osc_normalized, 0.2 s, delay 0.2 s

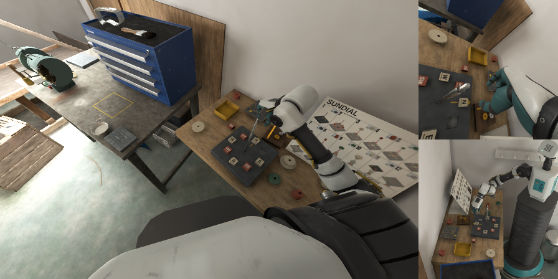R 429 -361 198, 3 -9 -100, 100 7 2, 27, tips 15 18 124, 15 76 126, 7 44 74, -10 41 63, -22 40 57. Base. Camera 60 -24 679, 55 -14 -82, -25 -97 0

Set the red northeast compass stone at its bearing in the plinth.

[0.119, 0.066, -0.025, -0.027, 0.010, -0.195, 0.45, 0.000, 0.000, 0.000, 0.000, 0.000, 0.000, 0.000, 0.000, 0.000, 0.000, -0.007, 0.008, 0.000, 0.000, 0.000, 0.000, 0.000, 0.000]
